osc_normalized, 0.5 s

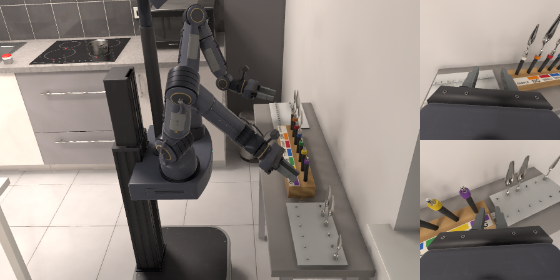R 476 -311 95, 77 -28 -57, -35 -94 -1, 22. L 444 223 144, 95 -24 -22, -25 -97 0, 50. Base. Camera 288 -1411 916, -7 85 -52, 100 5 -5

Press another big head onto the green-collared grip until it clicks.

[0.314, -0.493, -0.248, 0.047, 0.117, -0.214, 0.60, 0.002, -0.002, 0.000, 0.000, 0.000, 0.000, 0.08, 0.000, 0.000, 0.000]
